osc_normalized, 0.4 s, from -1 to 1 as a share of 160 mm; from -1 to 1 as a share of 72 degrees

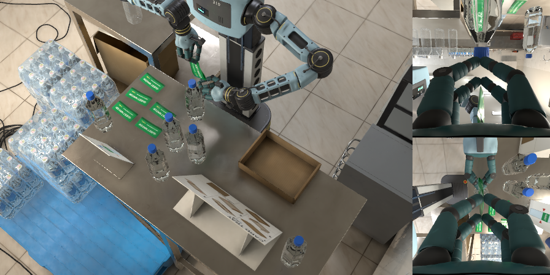R 371 105 454, -1 21 -98, 100 1 0, 0, tips 18 -4 133, 19 11 133, -19 8 133, -19 -7 133. L 369 140 292, 0 -93 -37, 100 1 -1, 0, tips 19 5 130, 19 -8 131, -19 -7 130, -19 6 131. Base. Camera 1160 855 1840, -35 -32 -88, -60 80 -5

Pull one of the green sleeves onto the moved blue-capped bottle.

[-0.010, 0.013, -0.076, 0.000, 0.000, 0.000, 1.00, 0.000, 0.000, 0.000, 0.000, 0.000, 0.000, 0.000, 0.000, 0.000, 0.000, 0.000, 0.000, 0.003, 0.004, 0.002, 0.000, 0.000, 0.000, 1.00, 0.000, 0.000, 0.000, 0.000, 0.000, 0.000, 0.000, 0.000, 0.000, 0.000, 0.000, 0.000, 0.000, 0.000, 0.000]
